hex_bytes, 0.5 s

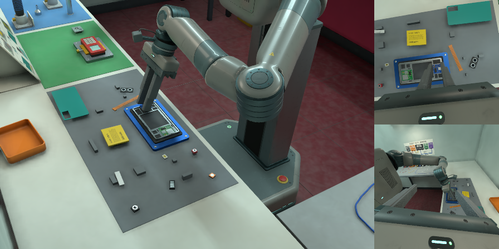R -166 412 1205, 64 37 -68, -77 27 -58, 128. L -97 715 964, -31 93 -18, -51 0 86, 25. Base. Camera 754, 2 63 77, 100 -4 0

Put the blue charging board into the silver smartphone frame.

8008008008008008000007FB7FF81D800800800D18800800800
